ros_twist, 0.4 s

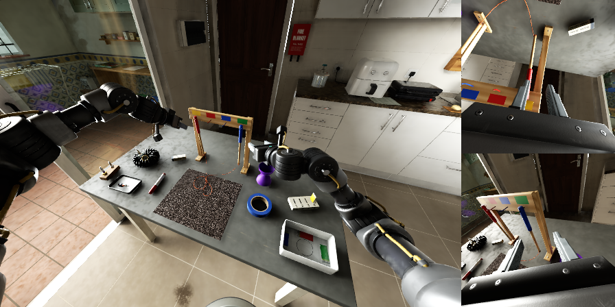R 635 -119 284, 91 23 -35, 23 -97 -4, 60. L 768 225 295, 65 -32 -69, 43 90 -1, 33. Base. Camera 134 0 663, 76 -1 -65, -1 -100 0

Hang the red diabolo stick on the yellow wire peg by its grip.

right_twist: {linear: {x: 0.000, y: 0.000, z: 0.000}, angular: {x: 0.00, y: 0.00, z: 0.00}}
right_gripper: {position: 0.060}
left_twist: {linear: {x: -0.043, y: 0.083, z: 0.015}, angular: {x: 0.00, y: 0.00, z: 0.00}}
left_gripper: {position: 0.062}
cmd_vel: {linear: {x: 0.000, y: 0.000}, angular: {z: 0.000}}
